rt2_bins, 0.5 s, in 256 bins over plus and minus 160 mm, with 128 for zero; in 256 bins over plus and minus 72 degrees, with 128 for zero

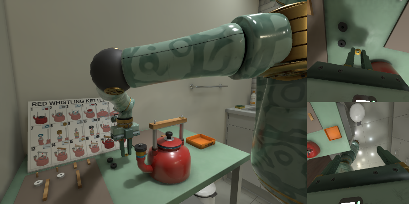R 381 -297 410, 3 0 -100, -1 -100 -1, 110. L 491 366 51, -2 -1 -100, 0 -100 1, 19. Base. Camera -42 570 345, 83 -54 -13, -54 -84 0

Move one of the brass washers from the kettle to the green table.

0 128 128 128 128 128 128 0 129 128 101 128 128 128 220 128 128 128
